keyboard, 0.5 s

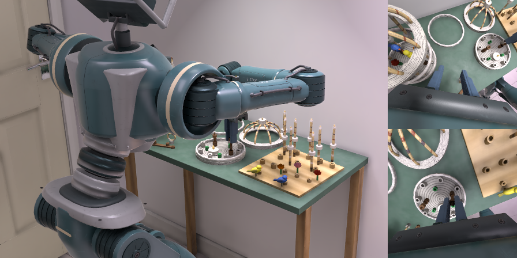R 85 795 1682, 1 100 0, 53 -1 -85, 12. L -102 754 1849, 54 84 8, 15 0 -99, 40. Base. Camera 864, -2 41 91, 100 4 0

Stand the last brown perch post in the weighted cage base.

R> f5 w1 x3
